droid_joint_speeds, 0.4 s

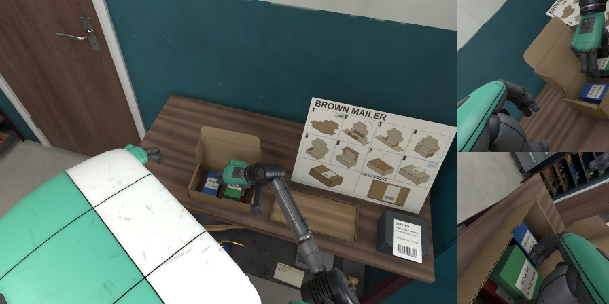R joints 39 12 -47 75 59 -56 -70, 526 51 837, 37 7 -93, -10 99 4, 60, tips 15 9 124, 24 84 125, 7 84 125, -10 41 63, -22 39 57. L joints -28 45 16 129 55 -33 -19, 429 282 953, 46 -7 -88, -77 46 -44, 43, tips 15 -17 124, 23 -75 125, 6 -76 125, -10 -40 66, -21 -39 60. Torso joints 325. Base. Camera -12 -122 1737, 57 21 -79, 33 -94 -1

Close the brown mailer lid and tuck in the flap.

[-0.20, 0.03, 0.06, 0.51, -0.58, 0.03, 0.98, 0.37, 0.000, 0.000, 0.000, 0.000, 0.000, 0.000, 0.000, 0.000, 0.000, 0.000, 0.000, 0.004, 0.000, -0.001, 0.005, 0.00, 0.00, 0.00, 0.00, 0.00, 0.00, 0.00, 0.56, 0.000, 0.000, 0.000, 0.000, 0.000, 0.000, 0.000, 0.000, 0.000, 0.000, 0.000, 0.000, 0.000, 0.000, 0.000, 0.000, 0.000, 0.000, 0.000]
